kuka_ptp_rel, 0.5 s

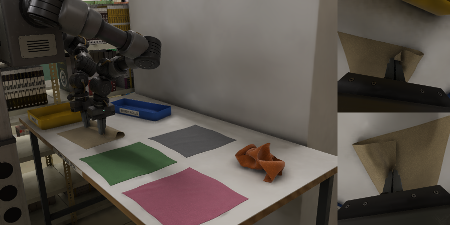R joints 65 7 -115 109 -62 -33 92, 304 -31 20, -1 14 -99, -100 -8 0, 2. L joints 63 19 -115 117 -61 -40 95, 294 104 19, 1 -14 -99, 100 8 0, 2. Torso joints 858. Base. Camera -282 -1322 514, 57 77 -29, 80 -60 -4

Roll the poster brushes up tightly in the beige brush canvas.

R: PTP_REL {A1 1.01, A2 -0.06, A3 -0.48, A4 -2.30, A5 1.83, A6 1.98, A7 -2.29}
R: GRIP(2.9)
L: PTP_REL {A1 0.59, A2 0.32, A3 0.65, A4 -2.20, A5 0.44, A6 2.19, A7 -2.24}
L: GRIP(2.9)
SET_torso({t1 1.1})
